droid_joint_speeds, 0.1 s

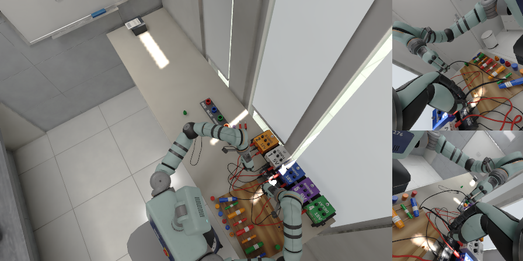R joints 97 58 -38 92 149 -109 10, 512 -108 274, 0 1 -100, 1 100 1, 6, tips 12 28 105, 17 46 106, 4 48 105. L joints 104 52 -47 90 145 -101 9, 511 43 274, 0 0 -100, 0 100 0, 6, tips 13 -28 105, 18 -45 105, 3 -48 105. Torso joints 142. Base. Camera 186 -185 1509, 17 40 -90, 83 -55 -8

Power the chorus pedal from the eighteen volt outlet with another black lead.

[0.03, -0.03, -0.02, 0.00, -0.02, 0.01, 0.03, 1.00, 0.000, 0.000, 0.000, 0.000, 0.000, 0.000, 0.000, 0.000, 0.000, -0.03, 0.04, 0.02, 0.03, 0.02, 0.00, -0.02, 1.00, 0.000, 0.000, 0.000, 0.000, 0.000, 0.000, 0.000, 0.000, 0.000, 0.000, 0.090, -0.126, -0.22]
